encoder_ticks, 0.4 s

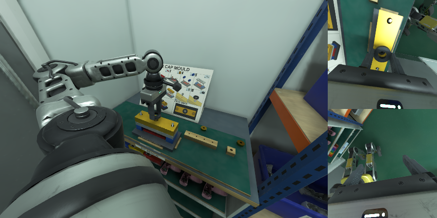R joints 150 89 -106 143 -52 114 -118, 200 -299 1053, 0 0 -100, 0 -100 0, 110. L joints 82 106 -70 131 100 -98 -34, 252 407 967, 0 0 -100, -87 -50 0, 44. Torso joints 361. Base. Head 58 35. Camera 86 75 1251, 43 69 -58, 85 -53 0
3758,3066,843,3677,1460,3349,708,110,2985,3253,1254,3536,3185,928,1661,44,361,0,0,2048,2709,2449

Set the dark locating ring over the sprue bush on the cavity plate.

3758,3066,843,3677,1460,3349,708,110,2978,3254,1244,3539,3175,943,1661,34,361,0,0,2048,2707,2449
